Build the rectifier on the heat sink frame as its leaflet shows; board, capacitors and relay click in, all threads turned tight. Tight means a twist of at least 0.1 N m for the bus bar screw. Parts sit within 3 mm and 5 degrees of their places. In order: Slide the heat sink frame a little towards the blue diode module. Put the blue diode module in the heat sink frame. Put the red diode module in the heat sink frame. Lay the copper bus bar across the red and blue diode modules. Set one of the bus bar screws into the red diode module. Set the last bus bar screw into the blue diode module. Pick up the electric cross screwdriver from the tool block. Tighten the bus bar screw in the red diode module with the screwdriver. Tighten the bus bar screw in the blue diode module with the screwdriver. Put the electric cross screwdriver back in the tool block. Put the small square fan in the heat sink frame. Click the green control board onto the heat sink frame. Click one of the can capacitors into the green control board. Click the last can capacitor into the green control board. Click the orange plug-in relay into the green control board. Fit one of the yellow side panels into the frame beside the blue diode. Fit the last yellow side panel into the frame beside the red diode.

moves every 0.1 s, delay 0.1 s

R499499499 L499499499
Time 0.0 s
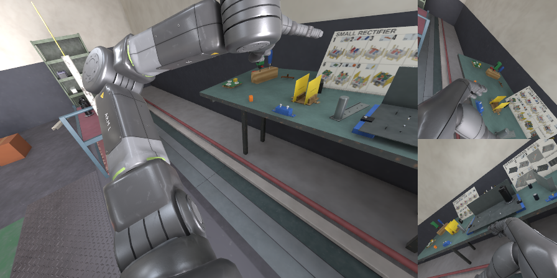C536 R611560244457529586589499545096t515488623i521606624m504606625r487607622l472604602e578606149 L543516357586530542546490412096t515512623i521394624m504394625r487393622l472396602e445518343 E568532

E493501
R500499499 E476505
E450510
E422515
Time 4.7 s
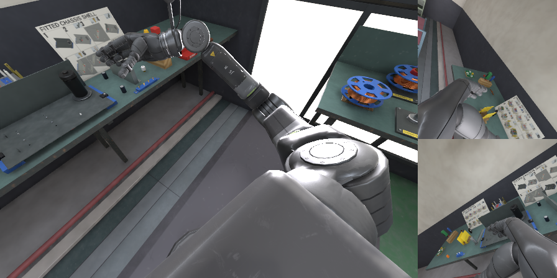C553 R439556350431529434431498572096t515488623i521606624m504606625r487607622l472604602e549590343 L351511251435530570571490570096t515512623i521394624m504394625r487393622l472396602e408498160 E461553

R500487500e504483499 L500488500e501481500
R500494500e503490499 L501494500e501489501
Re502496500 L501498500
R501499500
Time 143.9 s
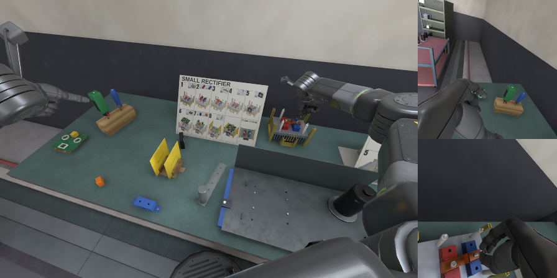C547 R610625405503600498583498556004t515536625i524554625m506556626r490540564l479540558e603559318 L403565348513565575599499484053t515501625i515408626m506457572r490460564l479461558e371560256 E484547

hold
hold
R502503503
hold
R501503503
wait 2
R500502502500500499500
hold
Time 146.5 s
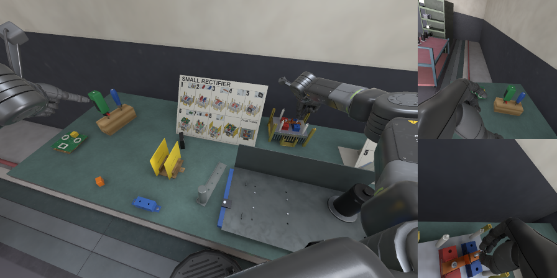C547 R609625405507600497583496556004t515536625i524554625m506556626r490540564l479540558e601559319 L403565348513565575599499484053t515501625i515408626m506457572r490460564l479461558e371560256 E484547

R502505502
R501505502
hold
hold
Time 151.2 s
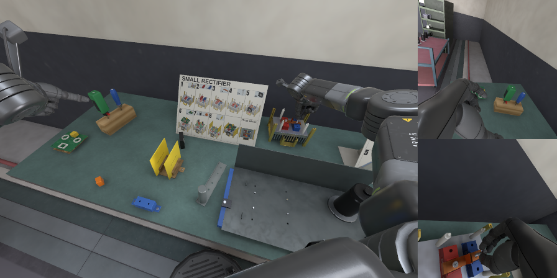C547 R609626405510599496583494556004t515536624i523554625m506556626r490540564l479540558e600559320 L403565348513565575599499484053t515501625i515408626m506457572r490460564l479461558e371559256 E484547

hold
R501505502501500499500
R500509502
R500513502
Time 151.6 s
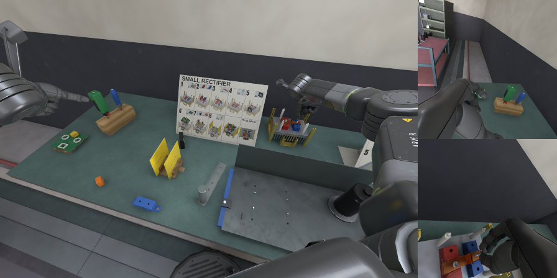C547 R609627405511599496583493556004t515536624i523554625m506556626r490540564l479540558e600559320 L403565348513565575599499484053t515501625i515408626m506457572r490460564l479461558e371559256 E484547

R501514502
R501513502
R501512502
hold
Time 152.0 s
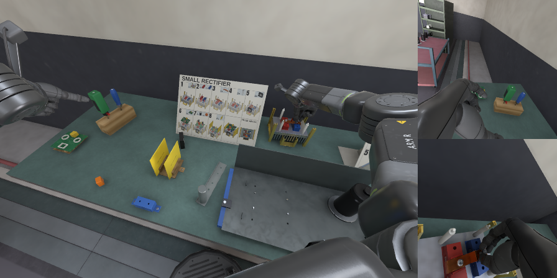C547 R609631405511599497583493556004t515536624i523554625m506556626r490540564l479540558e599561321 L403565348512565575599499484053t515501625i515408626m506457572r490460564l479461558e371559256 E484547

hold
hold
hold
hold
Rt500501500
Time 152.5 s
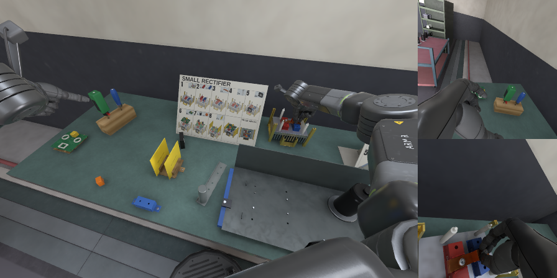C547 R609632405511599497583493556004t514536624i523554625m506556626r490540564l479540558e599561321 L403565348512565575599499484053t515501625i515408626m506457572r490460564l479461558e371559257 E484547

R502504502t501500500i500499500m500499500
Rt500499500i500501500m500501500
Rt500498500i500502500m500502500
R502504502t500497500i500503500m500503500
Rt500496500i500504500m500503500
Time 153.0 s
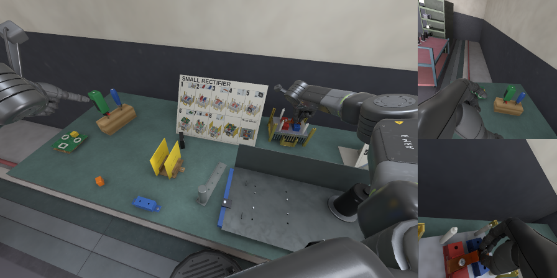C547 R609632405511599497583493556006t514535624i524555625m506558626r490540564l479540558e599561321 L403565348513565575599499484053t515501625i515408626m506457572r490460564l479461558e371559257 E484547

Rt500489500i500510500m500508500r500500501
R502501502t501482500i500515500m500513500l500500501
R501488502t501475500i500518500m500516500
R501472502t501480500i500518500m500517500r500500501
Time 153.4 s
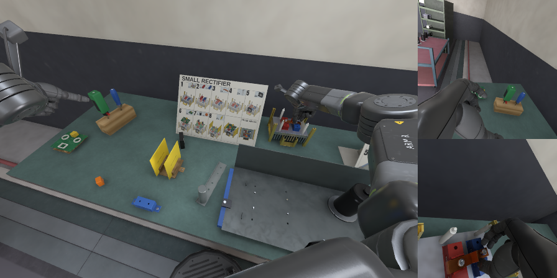C547 R609631405511599496583493556031t515522624i524568625m506569626r490540565l479540559e599561321 L403565348513565575599499484053t515501625i515408626m506457572r490460564l479461558e371559256 E484547

R501463502t500490500i500514500m500513499
R501459502i500508500
R501458503t500501500m500503500
R501459503500500501500
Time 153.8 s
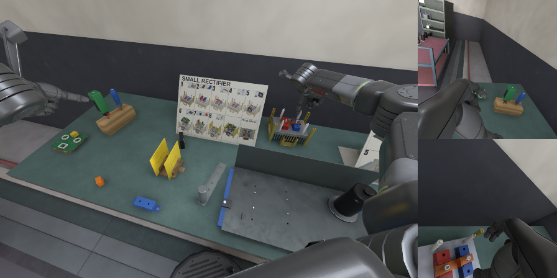C547 R609614405511599497583492556061t515508624i524584625m507584625r490540566l479540559e602555319 L403564348513565575599499484053t515501625i515408626m506457572r490460564l479461558e371559256 E484547

R500459502
R497459502
R488461502501499501500
R478465501502498503500
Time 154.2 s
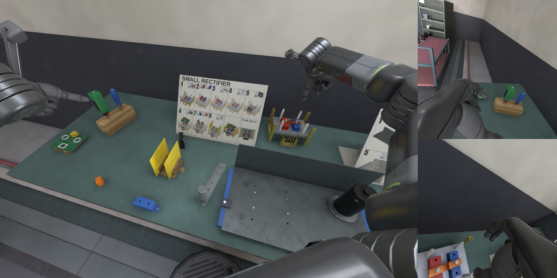C547 R608595405510599497583493556060t515509624i524584625m507584626r490540566l479540559e603548318 L403565348512565575599499484053t515501625i515408626m506457572r490460564l479461558e371559256 E484547

R466475500503497504500
R457486499503496505500e502489496
R452495499504496506500e500492499
R450500499504496507500e499495500
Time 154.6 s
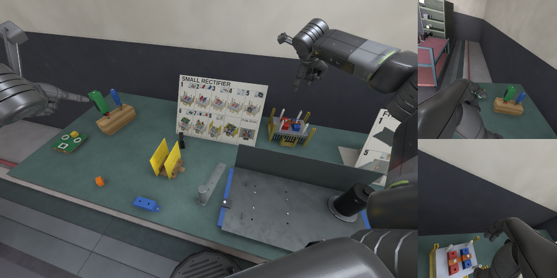C547 R592585404504600503580495559060t515509624i524584625m507584626r490540566l479540559e602543317 L403565348512565575599499484053t515501625i515408626m506457572r490460564l479461558e371560256 E484547

R449503499504495507500
R450502499505495506500
R450502499505496506500
R450502499504496507500
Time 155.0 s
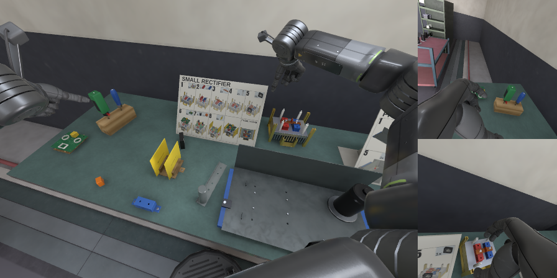C547 R569585403494599510576498565060t515509624i524584625m507584626r490540566l479540559e600543319 L403565348512565575599499484053t515501625i515408626m506457572r490460564l479461558e371560256 E484547

R450502499504496507500
R449502498504495507500
R450502498504495507500
R450502499505496506500
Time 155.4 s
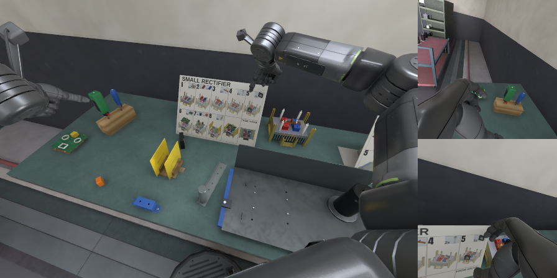C547 R546585402483597516572501569060t515509624i524584625m507584626r490540566l479540559e594543323 L403565348512565575599499484053t515501625i515408626m506457572r490460564l479461558e371560256 E484547

R449502499505496506500
R449502499504495507500e481495508
R450503499504495507500e480496508
R450502499505496506500
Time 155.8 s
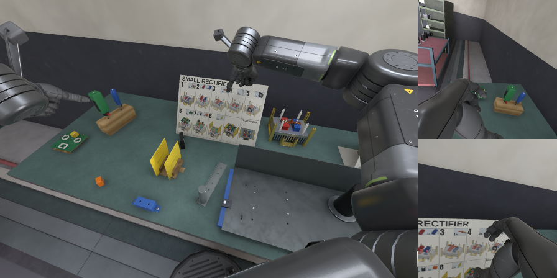C547 R523585401473594521567502574060t515509624i524584625m507584626r490540566l479540559e586542327 L403565348513565575599499484053t515501625i515408626m506457572r490460564l479461558e371559256 E484547

R449502498505496506500
R450502499505496507500
R450503499504495507500
R451504499504495506500
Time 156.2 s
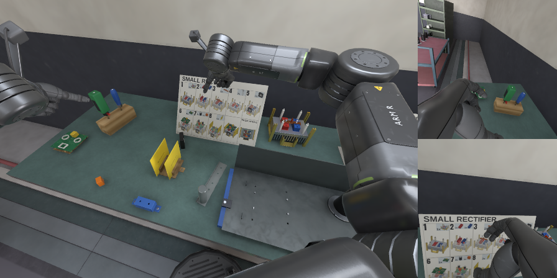C547 R500585400463589526562503578060t515509624i524584625m507584626r490540566l479540559e574544332 L403565348512565575599499484053t515501625i515408626m506457572r490460564l479461558e371559257 E484547

R457514499504496506500
R466525499503497505500
R481530501502499503500
R492529502
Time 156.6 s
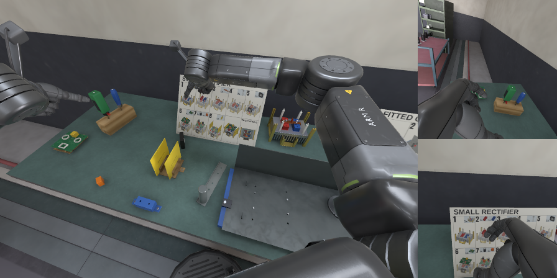C547 R483591399455585528557503582060t515509624i524584625m507584626r490540566l479540559e564548334 L403565348513565575599499484053t515501625i515408626m506457572r490460564l479461558e372559257 E484547

R499519502
hold
hold
hold
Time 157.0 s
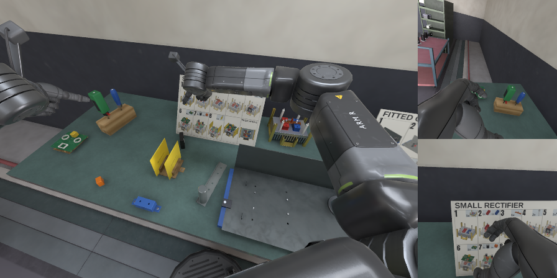C547 R481597399455584529558503582060t515509624i524584625m507584626r490540566l479540559e562552335 L403565348512565575599499484053t515501625i515408626m506457572r490460564l479461558e371559257 E484547

hold
hold
B503505500
B508514499
B515524499
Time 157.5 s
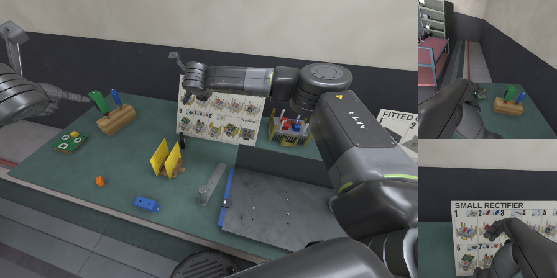C547 R481597399455584529558503582060t515509624i524584625m507584626r490540566l479540559e561552335 L403564348512565575599500484053t515501625i515408626m506457572r490460564l479461558e371559257 E484547

B520534498
B525542498
B528547498
B531551498
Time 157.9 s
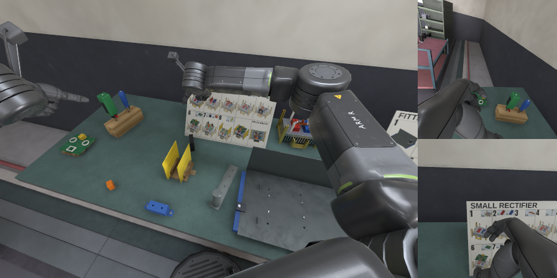C547 R481597399455584529558503582060t515509624i524584625m507584626r490540566l479540559e560552335 L402565348512565575599499484053t515501625i515408626m506457572r490460564l479461558e371560256 E484547

B532554497
R502502502 B533555497
B532554498
B531551498
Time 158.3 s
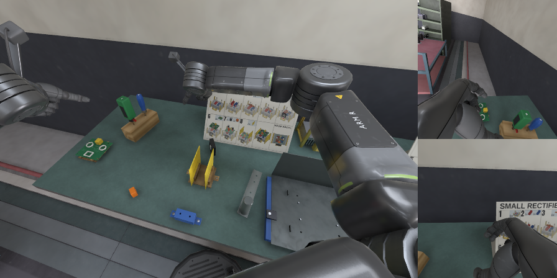C547 R482597399455584529558503582060t515509624i524584625m507584626r490540566l479540559e562552335 L403565348512565575599499484053t515501625i515408626m506457572r490460564l479461558e372560257 E484547

B528546498
B524539498
B519532499
B514524499
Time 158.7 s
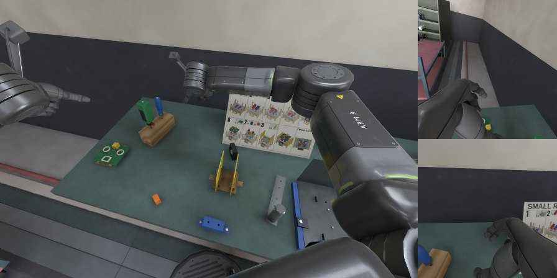C547 R482597398455584529558503582060t515509624i524584625m507584626r490540566l479540559e563551335 L404565348513565575599499484053t515501625i515408626m506457572r490460564l479461558e373559257 E484547

B508514499
hold
hold
hold
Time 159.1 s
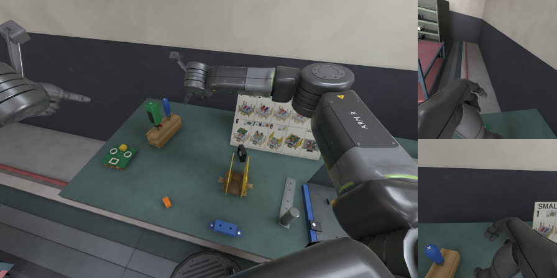C547 R483597398455584529558503582060t515509624i524584625m507584626r490540566l479540559e564551334 L404565348513565575599499484053t515501625i515408626m506457572r490460564l479461558e373559257 E484547

hold
hold
hold
hold
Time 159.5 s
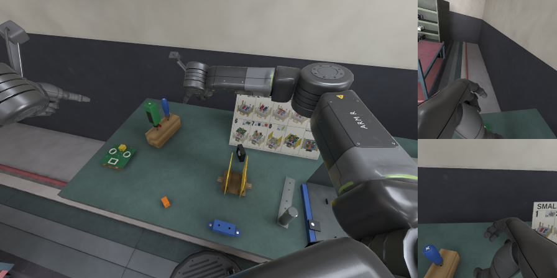C547 R482597398455584529558503582060t515509624i524584625m507584626r490540566l479540559e562551334 L403565348512565575599499484053t515501625i515408626m506457572r490460564l479461558e372559257 E484547

hold
hold
hold
R487503501501499502500
R473504499503497504500
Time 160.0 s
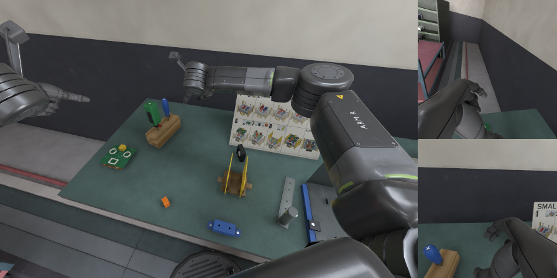C547 R482597398455584529558503582060t515509624i524584625m507584626r490540566l479540559e562551334 L403565348512565575599499484053t515501625i515408626m506457572r490460564l479461558e372559257 E484547

R462506498504496505500
R457506499504496505500
R455506498504496505500
R455506498505496506500
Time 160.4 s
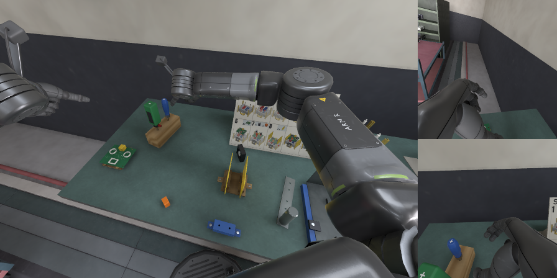C547 R467598397448580531553502585060t515509624i524584625m507584626r490540566l479540559e552554335 L403565348512565575599499484053t515501625i515408626m506457572r490460564l479461558e372559257 E484547

R456506498505496506500
R458507499504496506500
R468510500503497505500
R480514502502499503500
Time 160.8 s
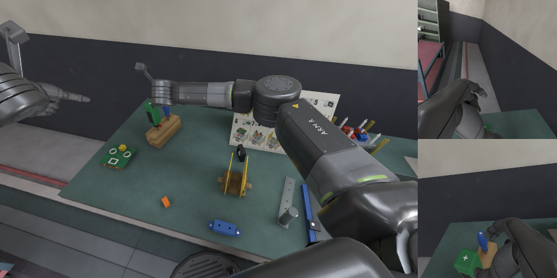C547 R447600396440573532548501588060t515509624i524584625m507584626r490540566l479540559e538559334 L403565348512565575599499484053t515501625i515408626m506457572r490460564l479461558e372559257 E484547

R491511502
R498505502
hold
hold
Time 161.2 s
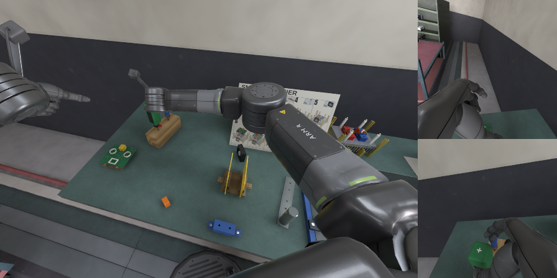C547 R441603396437571533547500588060t515509624i524584625m507584626r490540566l479540559e533561332 L403565348512565575599499484053t515501625i515408626m506457572r490460564l479461558e372559257 E484547

hold
hold
hold
R500501501
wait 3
R498510504
R496517505500499500500
R496519505
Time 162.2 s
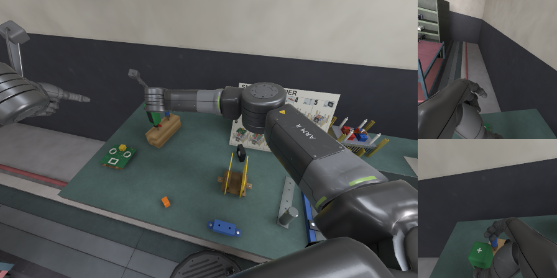C547 R440604396437571533547500588060t515509624i524584625m507584626r490540566l479540559e532562332 L403565348512565575599499484053t515501625i515408626m506457572r490460564l479461558e372559257 E484547

R496517505
R496516504
R497512503
R499508502
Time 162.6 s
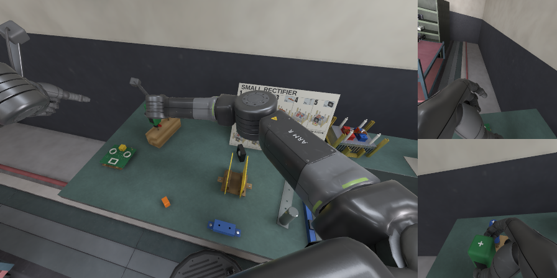C547 R438611398437571532546500589060t515509624i524584625m507584626r490540566l479540559e529566331 L403565348512565575599499484053t515501625i515408626m506457572r490460564l479461558e372559257 E484547

R500504502
hold
hold
Rt500506500i500495500m500495500
hold
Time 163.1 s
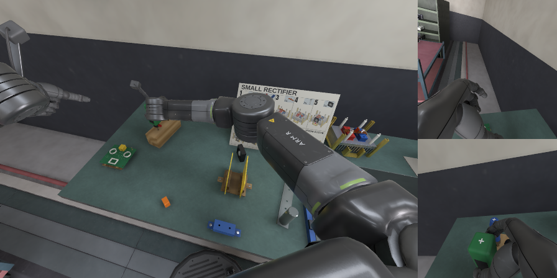C547 R438613398437571533546500589060t515509624i524584625m507584626r490540566l479540559e528567330 L403565348513565575599499484053t515501625i515408626m506457572r490460564l479461558e372559257 E484547

Rt500506500i500495500m500495500
Rt500504500i500495500m500494500
Rt500504500i500495500
Ri500495500m500494500
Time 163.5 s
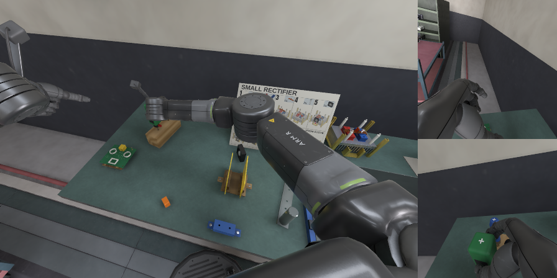C547 R438613398437571533546500589046t515516624i524577625m507577626r490540566l479540559e528567330 L403565348513565575599499484053t515501625i515408626m506457572r490460564l479461558e372559257 E484547

Rt500503500i500495500m500494500
Rt500503500i500495500m500494500
Rt500499500i500495500m500500499
Rt500504500i500499500m500497499
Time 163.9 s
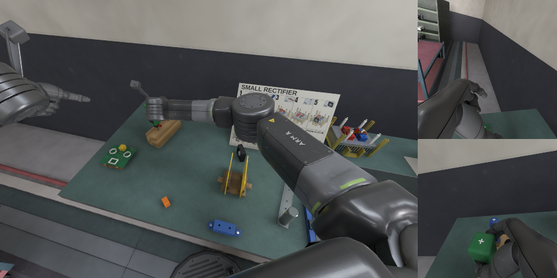C547 R438613398437571533546500589040t515517624i524571626m507572626r490540566l479540559e528567330 L403565348513565575599499484053t515501625i515408626m506457572r490460564l479461558e372559257 E484547

Rt501513498i499496499m500494498r500501498l500500499
Rt501521496i499492498m499490497r500500497l500500497
R500493502t501523495i499490498m499489497
R500478502i499489497m499488496r500500497
R501464502t503522495r500500497l501501498
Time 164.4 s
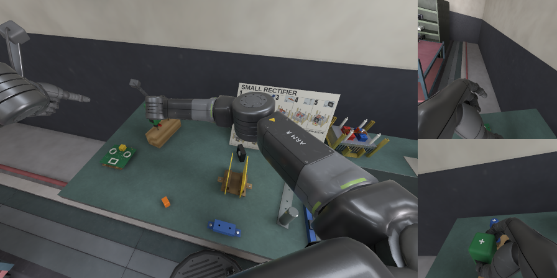C547 R438611398437571533546500589037t514519624i523571625m506571625r490540563l479540557e528566330 L403565348513565575599499484053t515501625i515408626m506457572r490460564l479461558e372559257 E484547

R502456501l501501498
R505455501500501500500i499490498r500500497l501501498
R511455501500502500500l500500498
R522461500500504500500r500501497l500500498
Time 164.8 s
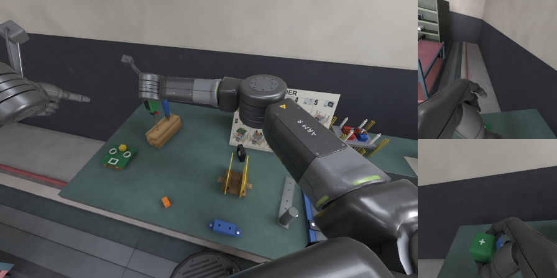C547 R439592398438571533547500588037t515519624i523571625m506571625r491540560l479541554e531557332 L403565348513565575599499484053t515501625i515408626m506457572r490460564l479461558e372559257 E484547

R533467500500506500500
R543475500500508500500l500501498
R549483499500509500500r499501499
R552488499499510500500
